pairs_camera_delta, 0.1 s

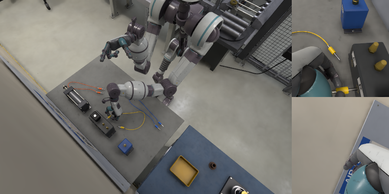R -152 -201 831, 10 85 -52, -99 12 1, 85, tips 21 -14 152, 22 129 153, 8 55 93. L -278 152 1273, -60 50 63, -74 -65 -18, 1, tips 25 -41 133, 27 -69 136, 9 -56 80. Base. Camera 2110, 5 -44 -90

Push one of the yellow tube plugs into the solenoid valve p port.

R: position x=+0 y=+0 z=+0 grip=-1 thumb thumb_x=+0 thumb_y=+0 thumb_z=+0 index index_x=+0 index_y=+0 index_z=+0 middle middle_x=+0 middle_y=+0 middle_z=+0 | L: position x=-3 y=+2 z=-2 rotation rx=+0.8 ry=+0.7 rz=-0.3 grip=-1 thumb thumb_x=+2 thumb_y=-11 thumb_z=-4 index index_x=+2 index_y=+10 index_z=-5 middle middle_x=+0 middle_y=+0 middle_z=+0 | base forward=+0 left=+0 turn_left=+0.0
